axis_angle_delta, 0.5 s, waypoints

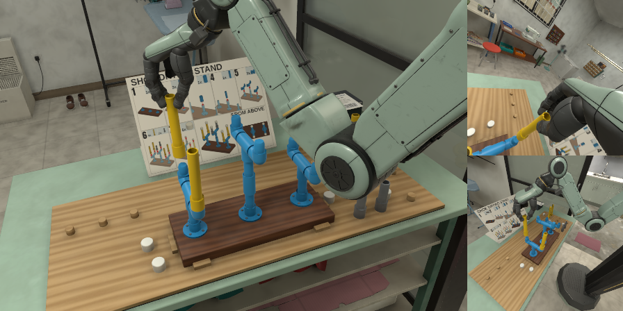R 631 221 357, 8 5 -100, 80 59 9, 11, tips 20 41 148, 31 70 150, 8 71 150, -14 51 67. Base. Camera -80 436 695, 75 -37 -55, -47 -88 -6

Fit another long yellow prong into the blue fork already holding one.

position: -0.3 -0.2 -2.0; rotation: -0.12 0.99 0.00 0.5; gripper: 0.0; thumb: 0.0 2.0 -0.7; index: -0.2 -1.1 -0.4; middle: 0.0 -1.1 -0.5; ring: 0.0 0.0 0.0
base: 0.0 0.0 0.0
